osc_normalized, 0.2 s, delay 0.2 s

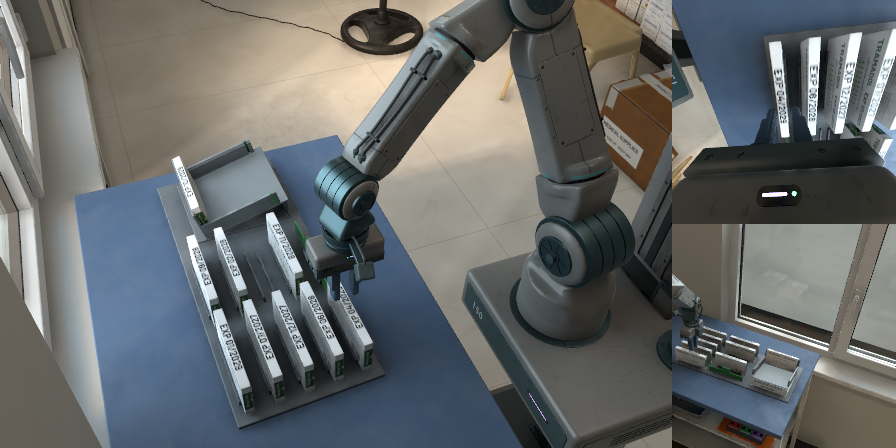R 406 -110 118, 0 -2 -100, 100 5 0, 22. Base. Camera 648 541 976, -23 -66 -71, -94 34 0

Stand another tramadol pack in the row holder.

[0.000, 0.000, 0.000, 0.000, 0.000, 0.000, 0.61, 0.000, 0.000, 0.000]
